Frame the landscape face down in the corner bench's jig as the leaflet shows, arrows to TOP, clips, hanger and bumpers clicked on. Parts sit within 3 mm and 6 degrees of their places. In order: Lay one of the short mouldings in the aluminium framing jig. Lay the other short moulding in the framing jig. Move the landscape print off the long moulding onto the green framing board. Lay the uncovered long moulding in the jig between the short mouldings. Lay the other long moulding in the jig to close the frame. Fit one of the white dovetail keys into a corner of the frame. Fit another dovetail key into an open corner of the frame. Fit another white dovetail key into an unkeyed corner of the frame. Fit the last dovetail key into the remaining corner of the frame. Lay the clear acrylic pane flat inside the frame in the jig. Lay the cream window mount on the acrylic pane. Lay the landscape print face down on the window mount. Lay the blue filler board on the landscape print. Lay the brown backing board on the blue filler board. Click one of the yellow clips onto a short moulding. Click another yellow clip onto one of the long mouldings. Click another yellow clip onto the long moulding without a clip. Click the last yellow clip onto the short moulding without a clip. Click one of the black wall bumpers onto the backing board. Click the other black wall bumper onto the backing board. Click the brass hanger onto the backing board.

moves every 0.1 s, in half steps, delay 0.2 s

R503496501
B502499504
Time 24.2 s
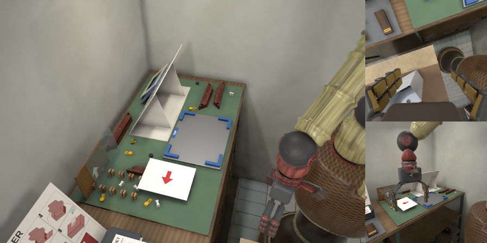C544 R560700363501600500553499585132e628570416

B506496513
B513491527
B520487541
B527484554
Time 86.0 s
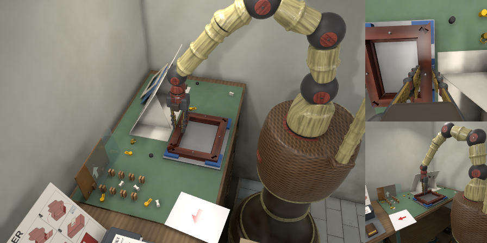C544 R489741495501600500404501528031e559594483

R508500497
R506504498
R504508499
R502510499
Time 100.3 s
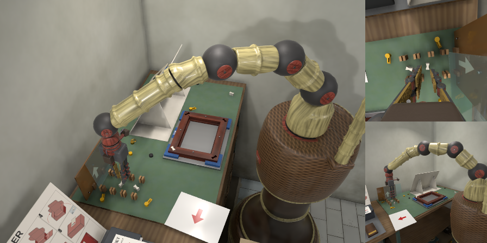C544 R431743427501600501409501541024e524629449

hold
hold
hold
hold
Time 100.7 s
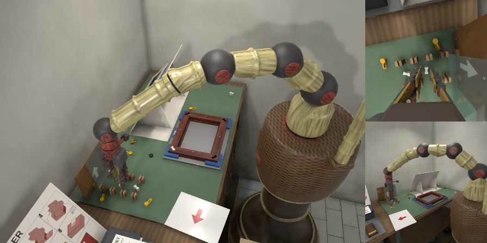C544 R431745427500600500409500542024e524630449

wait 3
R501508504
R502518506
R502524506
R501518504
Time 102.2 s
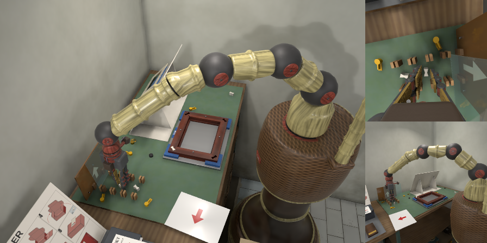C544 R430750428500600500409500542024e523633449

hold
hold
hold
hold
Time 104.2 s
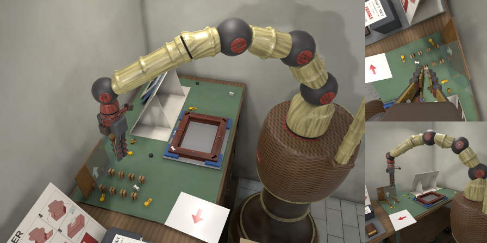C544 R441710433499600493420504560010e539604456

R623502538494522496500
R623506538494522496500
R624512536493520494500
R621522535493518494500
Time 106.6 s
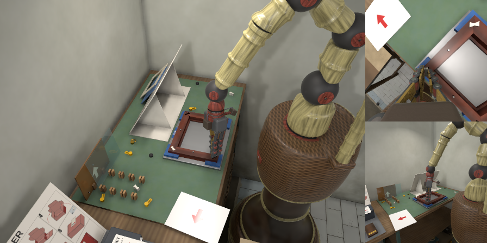C544 R525739455501598481451517586010e583584471

R503508501503500501500
R502518499
R502518499
R501506502
R502504506
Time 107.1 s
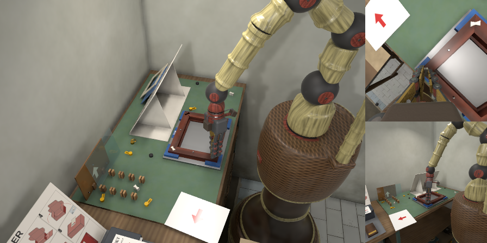C544 R525741455501598482451516586010e581585470

R501504508503500501500
R502506506509500501500
R503506501518502502500
R503508497522502501500
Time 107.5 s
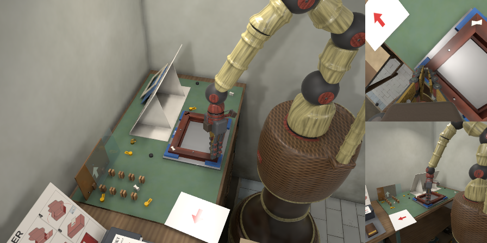C544 R525741456501598482451516586010e581585470

R502510495522500501500
R503510497517500500500
R501512497513500500500
hold
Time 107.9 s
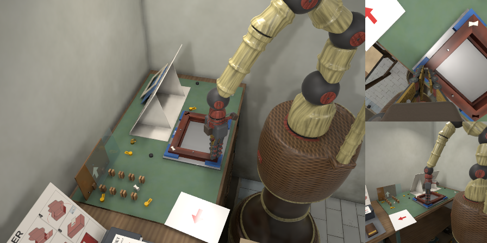C544 R525741455499600497452502588010e580583465

hold
hold
R503504503489500500500
R503496503478500499500
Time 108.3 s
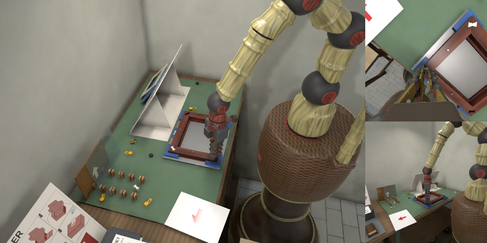C544 R525741455499600501452499588010e580583464

R504490505471500498500
R504484505474500499500
R504486505484498502500
R503490503
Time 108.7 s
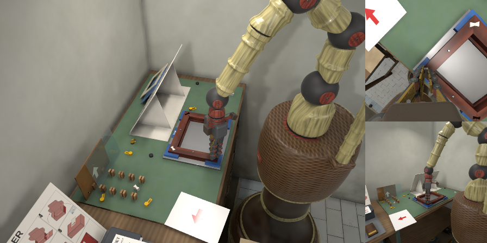C544 R525741455501599487452512587010e581583469

R503496501500500500500
hold
hold
hold
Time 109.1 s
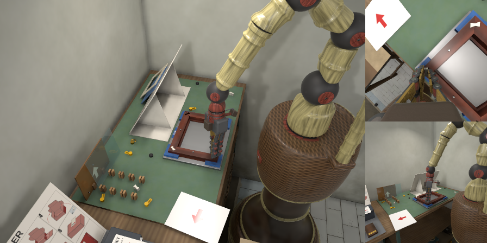C544 R525739455500598482451515586010e582583470

hold
hold
hold
R501504504498500501500
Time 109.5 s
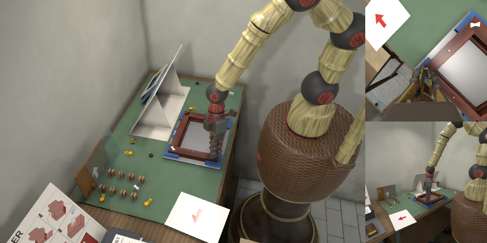C544 R525739455500598482451515586010e582583470

R501510504
R503512503
R503506503
R504502505
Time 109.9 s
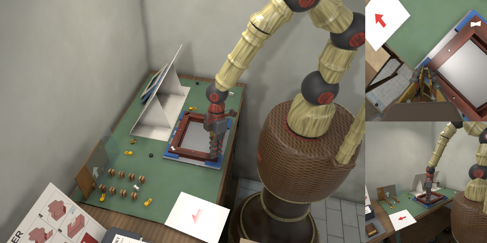C544 R525741455500598482451516586010e581584470

R503502508
R504504505508502499500
R503504501517502500500
R502502495522502501500
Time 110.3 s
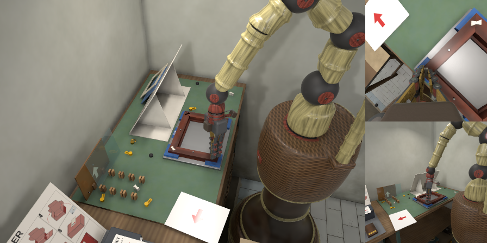C544 R525741456500598481451516586010e581584470

R500498494520500501500
R502500495517500500500
R501500497513500502500
R502498499509500501500
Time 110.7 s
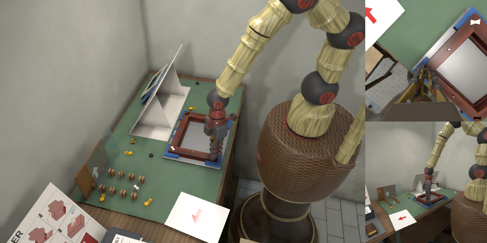C544 R525742455500600496452504588010e579583465

hold
hold
hold
R503498501
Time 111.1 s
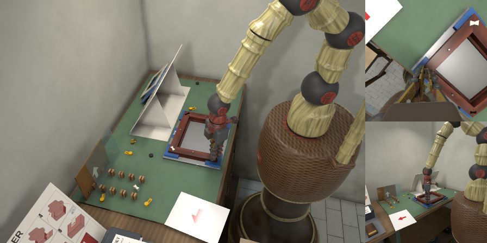C544 R525743455499600502452498588010e579583464

R503500501498500501510
R503500501498500501509
hold
hold
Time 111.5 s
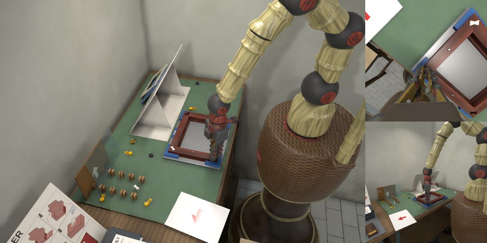C544 R525743455499600501452499588010e578583464

hold
hold
hold
hold
R498478501500502500506
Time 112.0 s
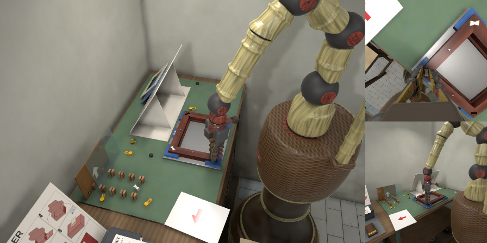C544 R525743454499600501452499588019e579583464

R490460497500506500500
R463462486500522500500
R435480475500540500500
R409496465500556500500
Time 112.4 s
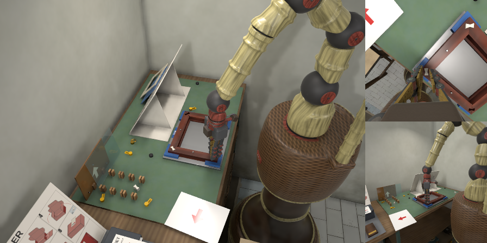C544 R523737453499600501457499591019e581581464

R394500460498564501500
R391502457498566501500
R391500457498566501500
R391500457499566503500
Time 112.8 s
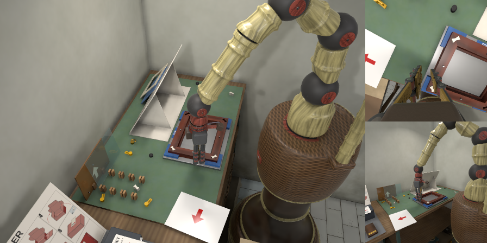C544 R502738445500600501498499600025e567587460

R391500459497568503500
R391502459497568503500
R391500457499568503500
R391500457499566503500
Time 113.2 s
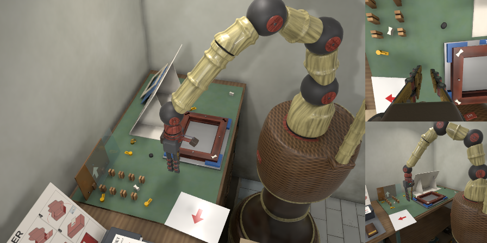C544 R480739436501600501543499590025e553596455

R391500457499566503500
R396502459499564503500
R406502464499558503500
R428510473499544503500
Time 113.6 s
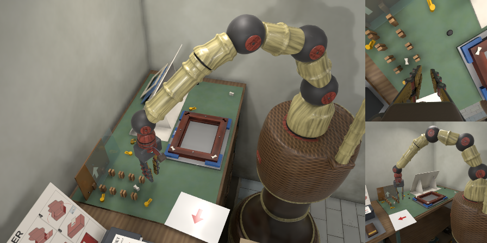C544 R457740427501600501579499562025e540608450

R453518483499530503500
R480524492499516503500
R496522499
R503512503
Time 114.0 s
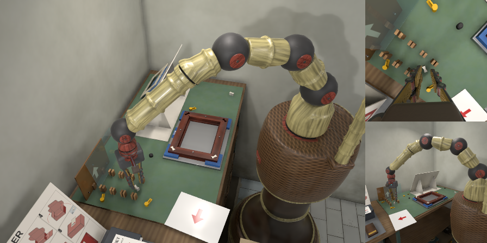C544 R446744423501600501591499541025e532617447

hold
hold
hold
hold
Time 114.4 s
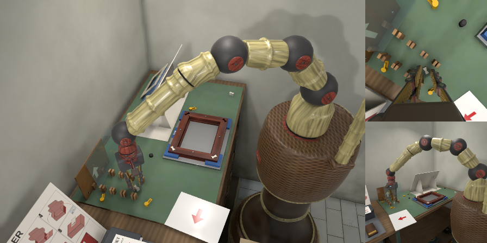C544 R446746423500600500591500541025e532618447

hold
R501506502
R501516502498502501500
R503522503
R503518503
hold
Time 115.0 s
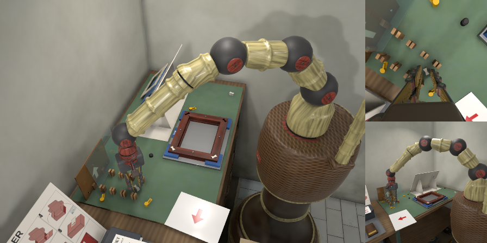C544 R446749423500600500591500541025e531620447

hold
hold
R503496501501500502475
Re497526497
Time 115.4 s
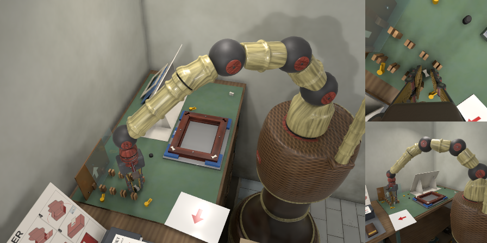C544 R446750423500600500591500541025e531621447

R501498502500500500500
hold
hold
hold
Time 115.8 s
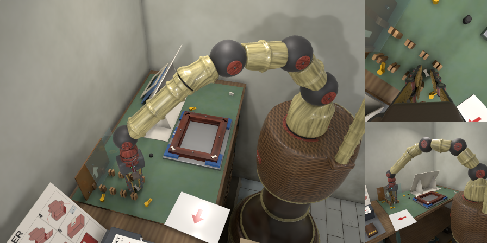C544 R446751423500600500591500541018e531622447

hold
hold
hold
hold
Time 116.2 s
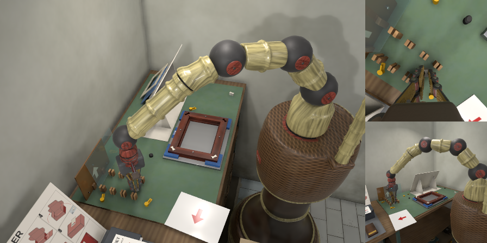C544 R446751423500600500591500541011e531621447

hold
hold
R503472503
R506446504
R512416510
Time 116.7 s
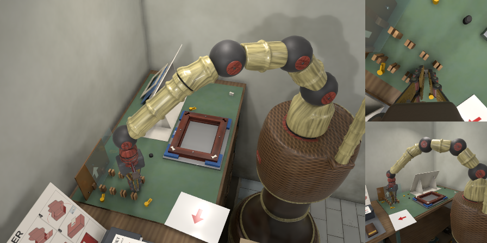C544 R446750423500600500591500541010e531621447

R528410524500500500500
R552432549499498503500
R577468572499498504500
R591494586501498504500
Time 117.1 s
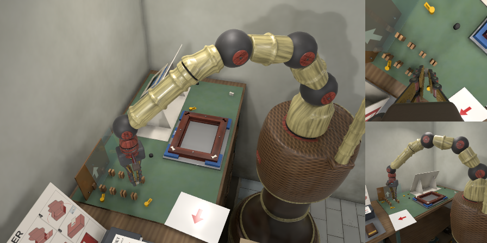C544 R449735426499600500591501541010e539608451

R591496586501498504500
R591498586501496504500
R593500585501496504500
R593498585501498504500
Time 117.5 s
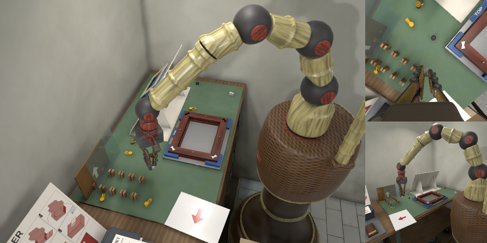C544 R467734442495600499591505542010e552596459

R591496586501498504500
R591496586501498504500
R593498585501498504500
R593498585501498504500
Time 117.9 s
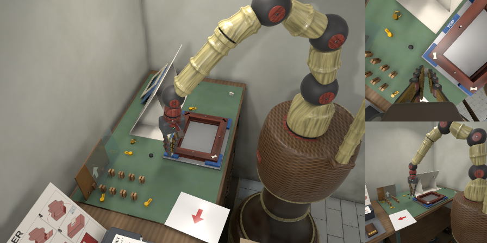C544 R485734459491600499589508544010e566588467

R593498585501498504500
R590496584501498504500
R591498586501496504500
R591498586
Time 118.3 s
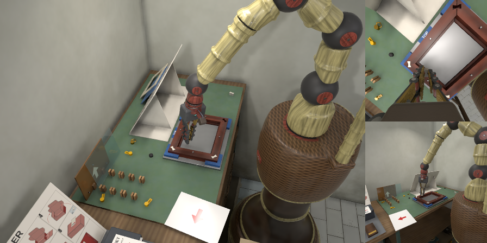C544 R503734475487599499588512545010e580582474

R591498586501498504500
R591496586501498504500
R591498586501498504500
R590498584503498503500
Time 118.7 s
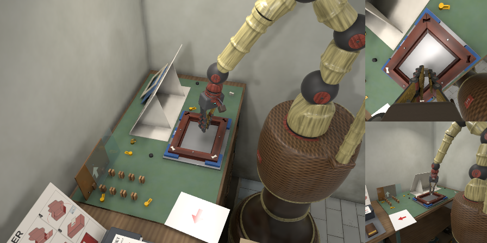C544 R521734492483599498587515547010e593579480

R584500578503498503500
R562508560
R542518538
R518526519502500499500
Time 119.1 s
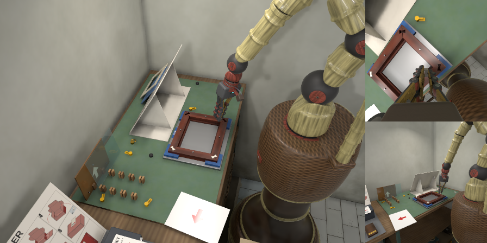C544 R539734508480598498585518549010e604579481

R505524509
R503516501
hold
hold
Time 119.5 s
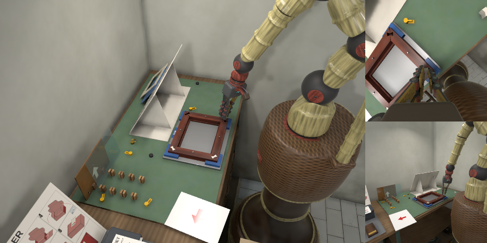C544 R542739511480598499586518549010e602582483

hold
hold
hold
hold
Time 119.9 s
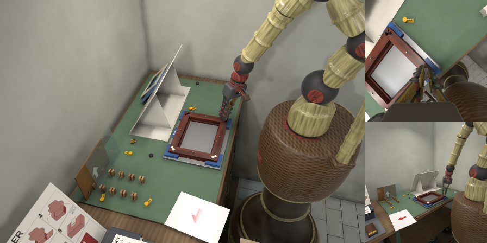C544 R542739511480598499586518549010e602582483

R500498500
hold
hold
hold
hold
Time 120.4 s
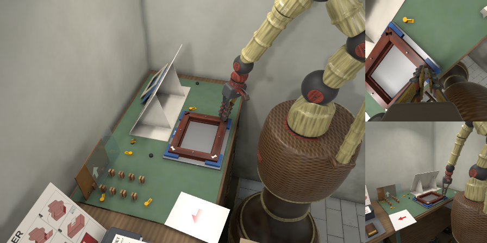C544 R542739511480598499586518549010e602582483

hold
R502498499
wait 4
R504496501
hold
hold
R502498499
hold
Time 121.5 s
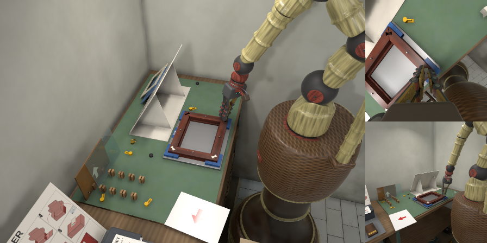C544 R542739511480598499586518549010e602582483

hold
R503500497500502500500
R504502494500504500500
R504504494
R503506497
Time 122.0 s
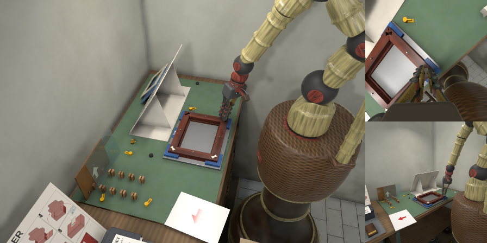C544 R542740511480598499586518548010e602582483

R504506499
hold
R505500502
R507498502
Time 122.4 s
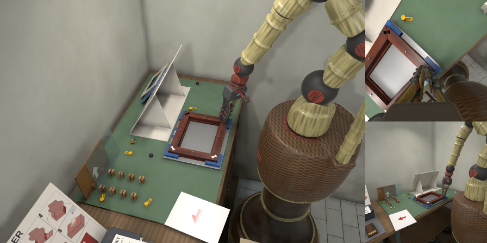C544 R542741510480598499586517547010e601583484

R504500499501502491500e486502503
R499500498500502483500
R496502499501500478500
R496502499501500480500
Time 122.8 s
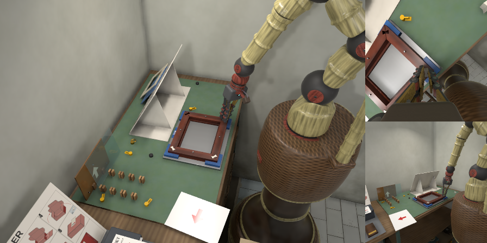C544 R543741510484599500587514547010e598583484

R497502499500500483500
R498498501502500487500
hold
R502496499501500497500
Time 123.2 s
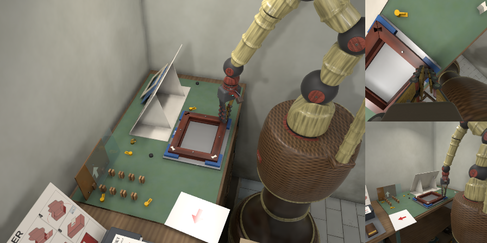C544 R542742510497600500588502547010e590583487

hold
hold
hold
R502500499
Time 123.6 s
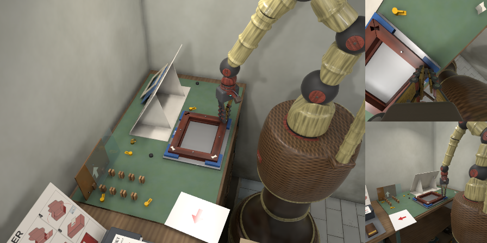C544 R542742510500600501588500547010e590583487

R502502499500500500510
R502502499500500500509
hold
hold
hold
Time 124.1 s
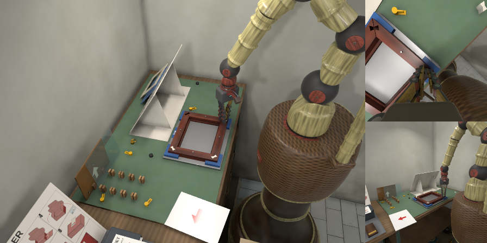C544 R542743510500600501588500547010e589583487

hold
hold
hold
hold
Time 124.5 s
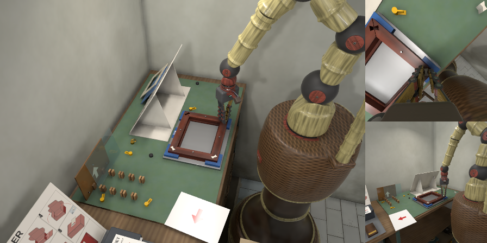C544 R542743510500600501588500547019e589583487

hold
R503478503500500500505
R505460513500498500500
R511462543501490502500
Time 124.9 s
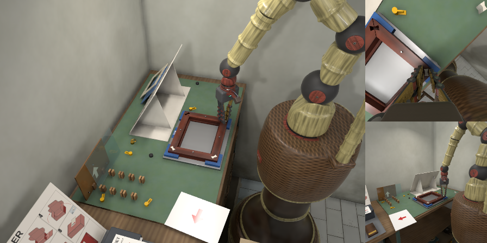C544 R542742510500600501588500547019e590583486

R524482572500480500500
R529498598499474498500
R528504611499472498500
R532506616501470497500
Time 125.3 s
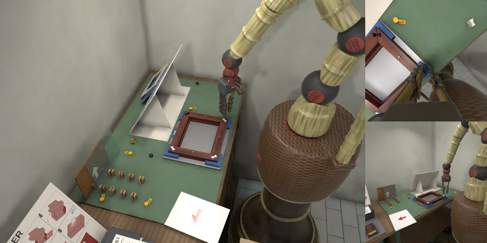C544 R545737522499600500583501556024e594581490

R532506618502468499500
R534504617502468499500
R534504615502470499500
R532504610504470499500
